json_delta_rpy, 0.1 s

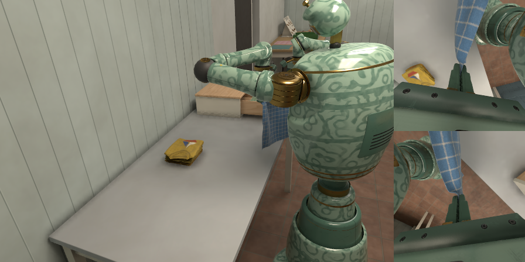R 342 -128 1080, 0 -1 -100, 100 0 0, 2. L 340 113 1081, 0 8 -100, -100 3 0, 2. Base. Camera -650 942 1558, 81 -40 -43, -48 -87 -9

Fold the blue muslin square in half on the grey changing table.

{"right": {"position": {"x": -0.7, "y": 0.1, "z": -5.9}, "rotation": {"roll": -0.7, "pitch": 0.0, "yaw": 0.0}, "grip": 0.05}, "left": {"position": {"x": 0.1, "y": -0.3, "z": -6.7}, "rotation": {"roll": 0.7, "pitch": -0.1, "yaw": 0.0}, "grip": 0.04}}
